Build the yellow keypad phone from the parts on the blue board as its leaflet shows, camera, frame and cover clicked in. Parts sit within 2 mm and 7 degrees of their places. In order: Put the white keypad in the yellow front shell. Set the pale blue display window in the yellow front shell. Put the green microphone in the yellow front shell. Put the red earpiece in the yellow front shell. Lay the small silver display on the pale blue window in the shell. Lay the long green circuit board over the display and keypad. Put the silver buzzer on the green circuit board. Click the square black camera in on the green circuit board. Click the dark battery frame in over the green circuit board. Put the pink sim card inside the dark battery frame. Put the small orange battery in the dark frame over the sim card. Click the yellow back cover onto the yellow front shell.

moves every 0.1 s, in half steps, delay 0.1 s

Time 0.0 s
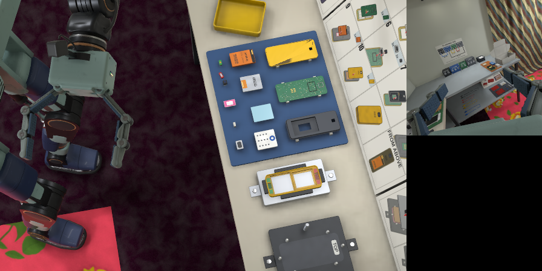C570 R431759332488517402401505513138e404668417

hold
R511508498502496502500
R528518496505490507500
R548532496510482512500
R564544498513476515500
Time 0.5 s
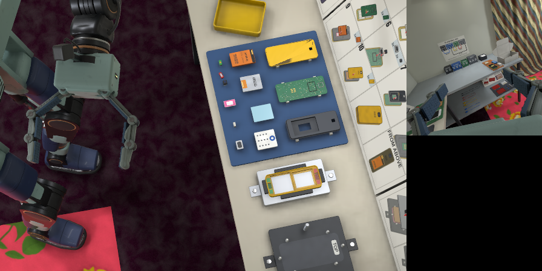C570 R435762331493519402400501508138e406669417

R570552499515472518500
R573556504517470518500
R570558509519468518500
R564558514519468516500
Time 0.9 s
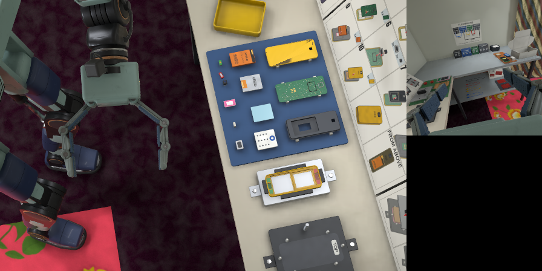C570 R448772331507528404401490490138e411672418

R561560519519470516500
R560560523517470516500
R558560527517468516500
R555558528519468514500
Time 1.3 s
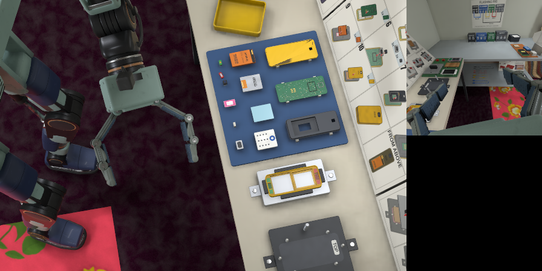C570 R463787335525543413409479464138e416675417

R552558534519470514500
R551556538519468514500
R550552542518468512500
R548548545518468510500
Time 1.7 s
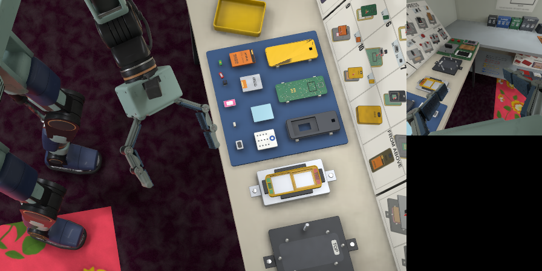C570 R475799343538557427423476441138e420678414

R547546549518468510500
R543540548518468510500
R544534553519466508500
R543530554519464506500
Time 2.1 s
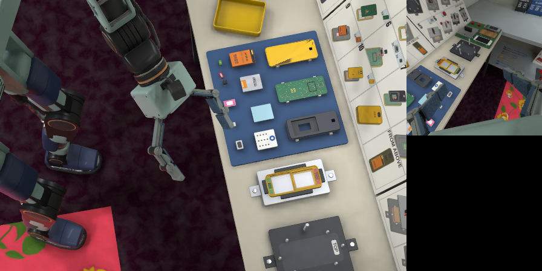C570 R483808352547568443438479424138e422679410

R540522554517466506500
R539516556516466503500
R539508558514464501500e491494418
R537502555515464499500e486496403
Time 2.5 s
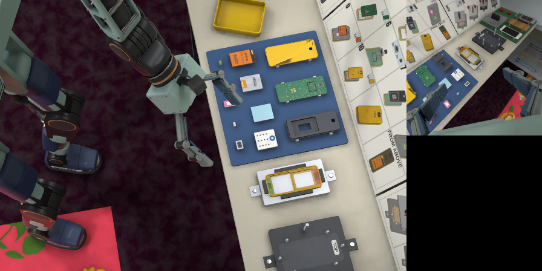C570 R493814365556576467463487408138e423678400

R538492551515462497500e481498400
R538486551513462497500e474504386
R535478546510462494500e465514368
R534468540508464492500e459522366
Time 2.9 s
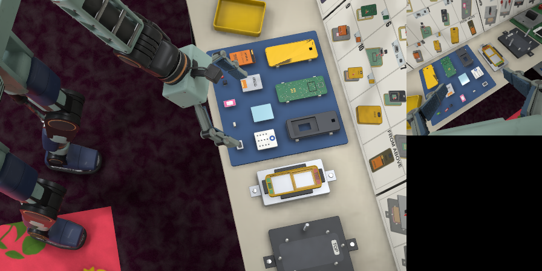C570 R501812377562577490489496401138e419678380

R532460533506466489500e457526378
R527460524505468489500e459528399
R521466517505474489500e466526423
R514474511504482491500e475520445
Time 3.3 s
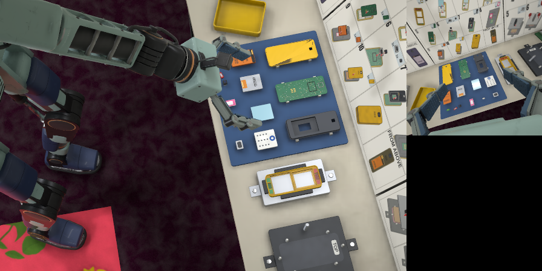C570 R507804383568573508513499401138e411682357

R509486506e484514468
R503494503e493508484
Re498504491
hold
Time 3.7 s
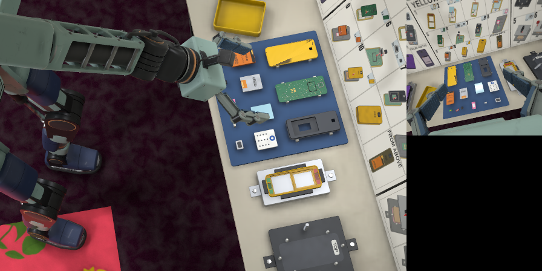C570 R509801385569571513519500402138e408685351

hold
hold
R504518491500498500460
R506538481500498500460
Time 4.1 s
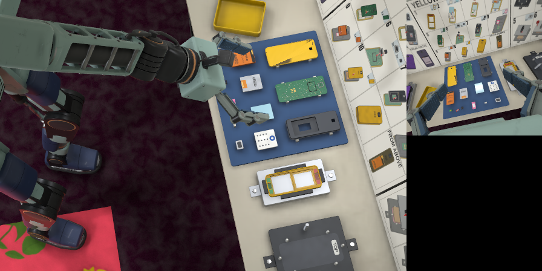C570 R509801384569571513519500402138e408685350

R511560468500500498460
R513572460500500498460
R514582454500500498460
R513580460500500498460
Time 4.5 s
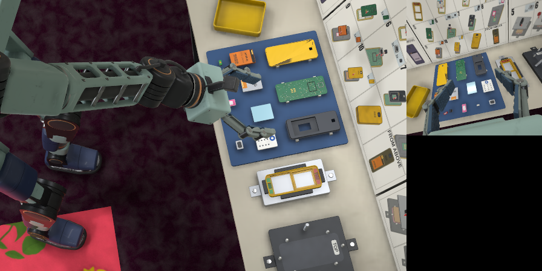C570 R511813378570570514519500402108e411698339

R509572469500500498460
R505564479500500498472
R503546488
R501530494
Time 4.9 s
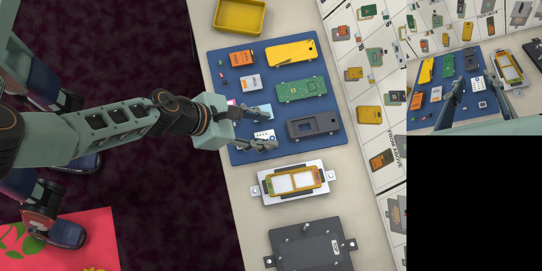C570 R513829371570569514520500402051e410719327

R500514498
hold
R500500500
hold
hold
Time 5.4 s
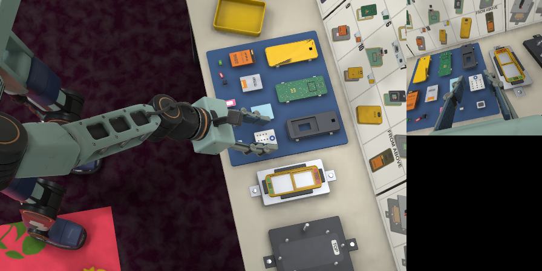C570 R513833370571569514519500402051e410725325

R500508500500502500500
R500514498e497518493
R500516498e496524491
R500512498e497522493
Re497512495
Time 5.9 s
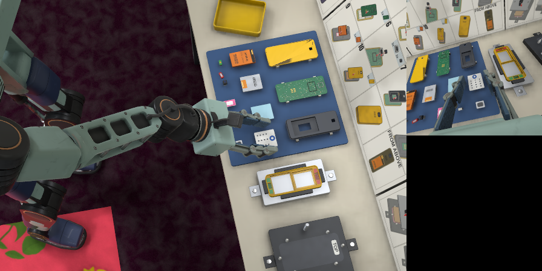C570 R513836370571569514519500402051e409728323

hold
R500500500
R500500500502500502485
hold
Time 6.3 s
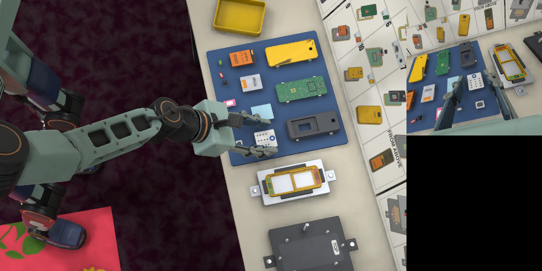C570 R513836370571569514519500402051e409729323

R500500500500500500500
hold
hold
hold
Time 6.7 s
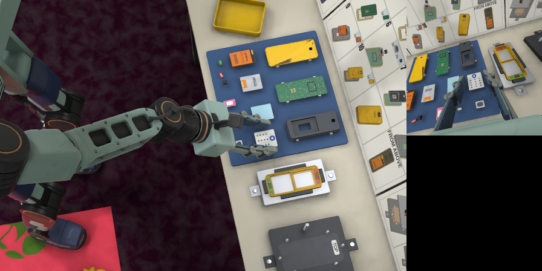C570 R513836370570570514519501402048e409729323

hold
hold
R500488498e493498496
R503474495e483490492
R507466475e481482494
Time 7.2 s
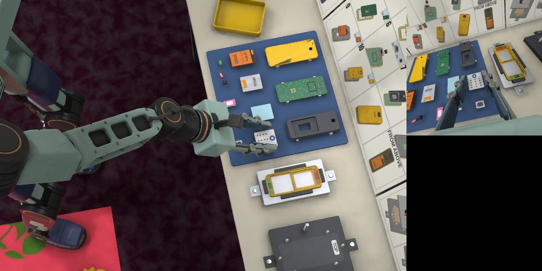C570 R513836370570570514519501402039e409729323

R515466452e477480493
R521476433e477488491
R524486419498500500500e487490495
R522498425e500492502
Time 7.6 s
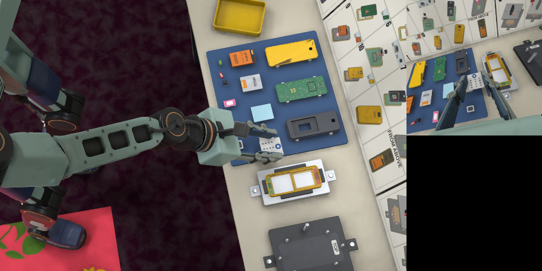C570 R516829361570570514519501402039e404725321

R519506439e507494506
R513512458e507502504
R507514475e508508502
R505514489e502512498
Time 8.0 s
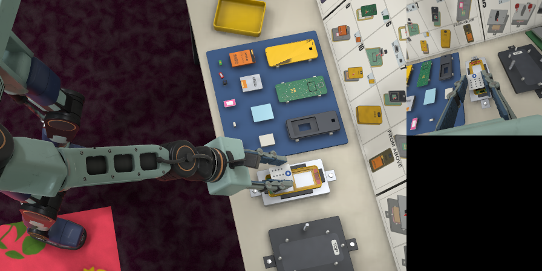C570 R520830347571569514519500402039e405724322

R501510496e499512496
R500506498
R500504498
R500504500
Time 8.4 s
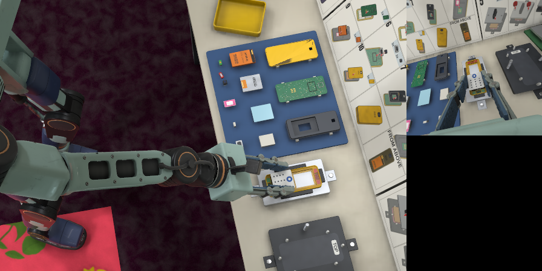C570 R521832346571569513519500402039e405726322

hold
hold
R500504500
R500510498502500502500
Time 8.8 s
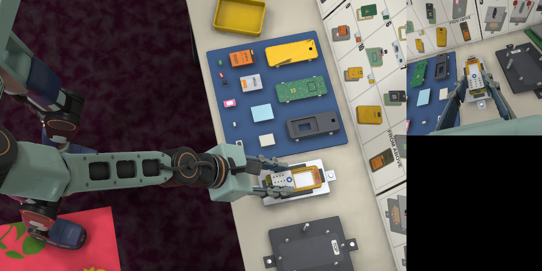C570 R521832346571569513519500402039e406727322

hold
R500504500
hold
hold
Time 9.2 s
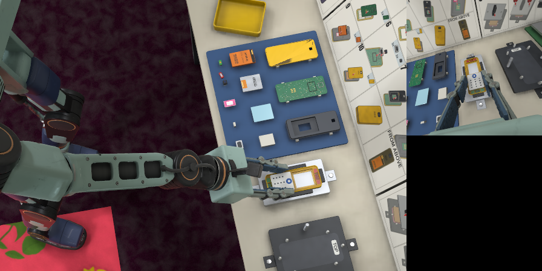C570 R521834346570570514519501402039e407727322

hold
R500500500500500500510
R500500500500500500507
hold
hold
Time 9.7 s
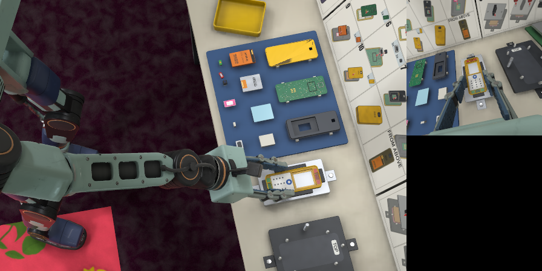C570 R521834346570570514519501402049e407727322

hold
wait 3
R498486508
R496474520
R490472545
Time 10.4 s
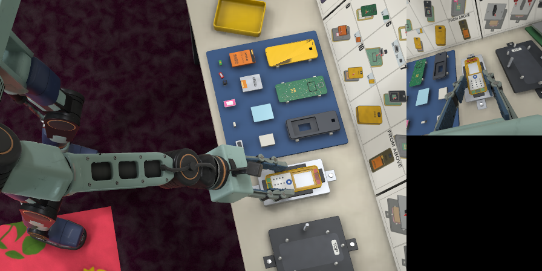C570 R521833346570570514519501402046e406726322

R485478570
R480486590
R479494596
R480502594500500498500
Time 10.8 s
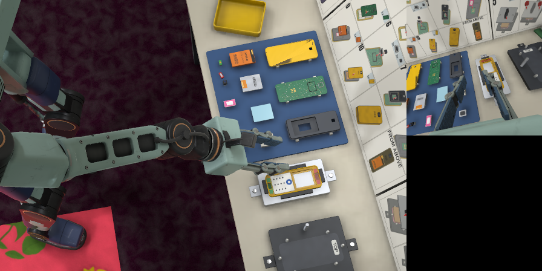C570 R518828360570570514519501402046e405724322

R480508592
R483514580e518544502
R488520565500500500500e518544502
R491524543
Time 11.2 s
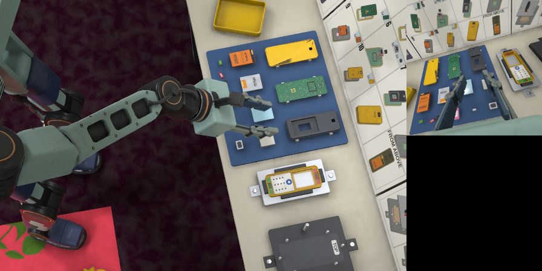C570 R513829379570570513518500402046e408732322

R495522523
R498512510
hold
hold
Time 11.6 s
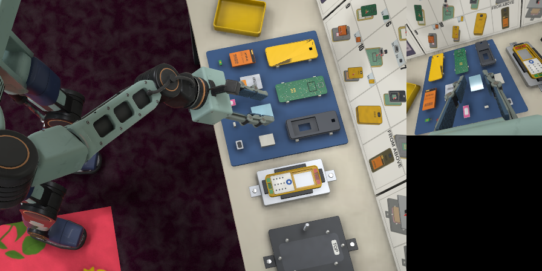C570 R512833386570570513518500402046e411739322

hold
R500510500
R498518500
R498520500
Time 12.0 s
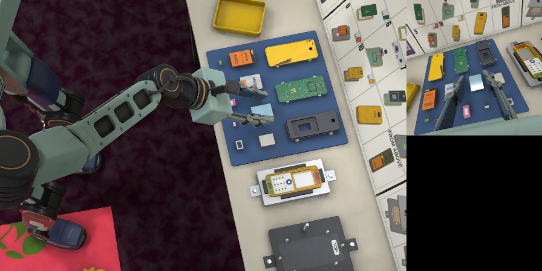C570 R512835386570570513518500402046e411739322

R500514498
R500508500
hold
R500500500
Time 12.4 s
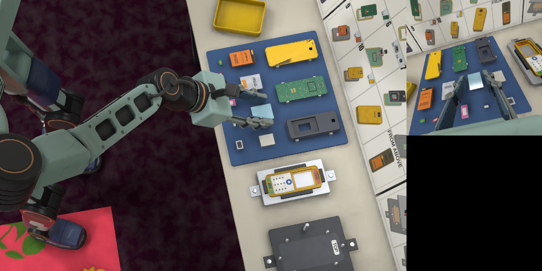C570 R512838386570570513518500402046e411742322

R500500500502500500486
hold
hold
hold
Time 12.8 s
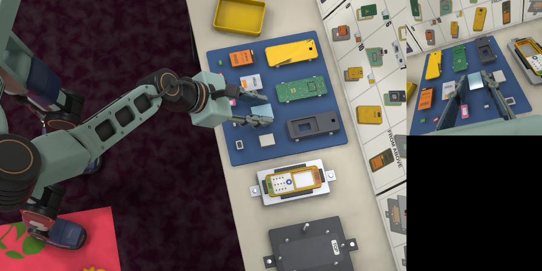C570 R512838386570570514518501402037e411742322

hold
hold
R500488500
R503474497
R507464485
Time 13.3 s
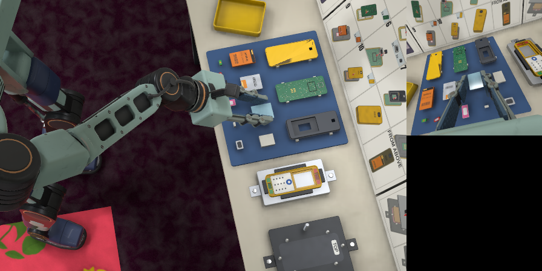C570 R512836386570570514518501402035e410741322

R517462469
R528468445
R538478426
R545486416
